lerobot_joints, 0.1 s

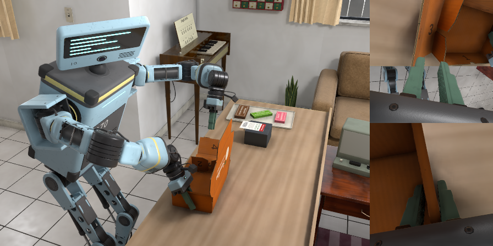R joints 121 26 -125 108 51 -65 93, 548 -146 27, 54 -11 -83, 5 -99 17, 19. L joints 101 51 -70 103 101 -81 53, 502 191 176, 3 -45 -90, 4 -89 45, 21. Torso joints 444. Base. Camera 942 -1133 935, -35 81 -47, 92 38 -2
{"right_j1.pos": 121.2, "right_j2.pos": 25.9, "right_j3.pos": -124.7, "right_j4.pos": 108.0, "right_j5.pos": 50.8, "right_j6.pos": -65.0, "right_j7.pos": 92.8, "right_grip.pos": 18, "left_j1.pos": 101.5, "left_j2.pos": 51.2, "left_j3.pos": -70.2, "left_j4.pos": 102.7, "left_j5.pos": 101.4, "left_j6.pos": -81.1, "left_j7.pos": 53.2, "left_grip.pos": 19, "t1.pos": 444.1, "forward.pos": 0.0, "left.pos": 0.0, "turn_left.pos": 0.0}

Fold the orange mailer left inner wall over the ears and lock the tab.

{"right_j1.pos": 120.9, "right_j2.pos": 25.6, "right_j3.pos": -125.0, "right_j4.pos": 108.1, "right_j5.pos": 49.5, "right_j6.pos": -65.4, "right_j7.pos": 93.6, "right_grip.pos": 17, "left_j1.pos": 101.4, "left_j2.pos": 51.2, "left_j3.pos": -70.2, "left_j4.pos": 102.7, "left_j5.pos": 101.4, "left_j6.pos": -81.0, "left_j7.pos": 53.2, "left_grip.pos": 16, "t1.pos": 443.9, "forward.pos": 0.3, "left.pos": 0.1, "turn_left.pos": 0.0}
